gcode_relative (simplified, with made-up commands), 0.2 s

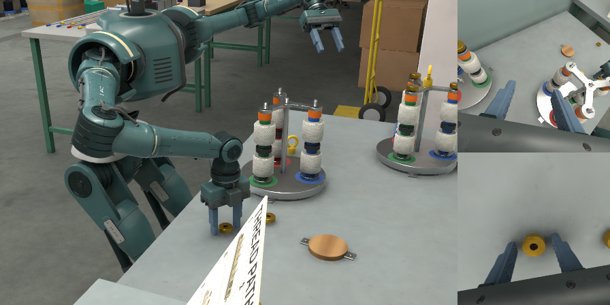R 390 -270 17, 0 0 -100, 60 80 0, 53. L 523 226 356, 47 -57 -67, -77 -64 0, 55. Base. Camera 773 -1268 698, -32 85 -41, 94 35 0

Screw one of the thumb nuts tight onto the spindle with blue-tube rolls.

T1 G91 G1 X0.1 Y-0.3 Z-0.2 A0.0 B0.0 C0.0 S12.7
